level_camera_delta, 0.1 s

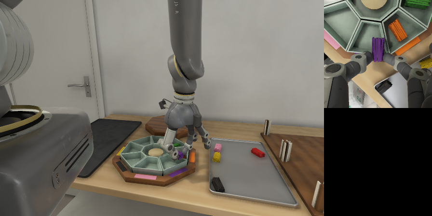R 53 297 524, -4 99 11, 79 -4 62, 19, tips 0 -22 176, 30 103 172, 0 20 178, -30 103 172. Base. Camera 1193, -1 27 96, 100 2 0

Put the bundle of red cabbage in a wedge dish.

R478504497500511500485t500505499i500500500m500494498r500500500 B500500500
